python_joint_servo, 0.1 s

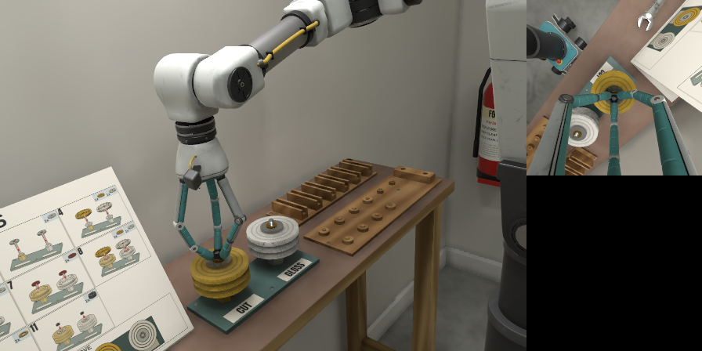R joints 85 -5 -104 95 83 -77 84, 425 224 99, 0 0 -100, 95 31 0, 12, tips 0 -13 198, 11 6 199, -10 6 199. Torso joints 484. Base. Camera -159 565 515, 72 -57 -39, -65 -75 -10
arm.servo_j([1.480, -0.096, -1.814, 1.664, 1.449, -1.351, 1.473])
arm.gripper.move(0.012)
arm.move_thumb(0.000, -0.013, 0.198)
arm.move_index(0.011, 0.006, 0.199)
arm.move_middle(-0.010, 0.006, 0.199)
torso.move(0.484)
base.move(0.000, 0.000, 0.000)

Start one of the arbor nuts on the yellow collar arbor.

arm.servo_j([1.453, -0.094, -1.792, 1.658, 1.429, -1.376, 2.148])
arm.gripper.move(0.000)
arm.move_thumb(0.000, -0.003, 0.195)
arm.move_index(-0.005, -0.003, 0.192)
arm.move_middle(0.004, -0.003, 0.193)
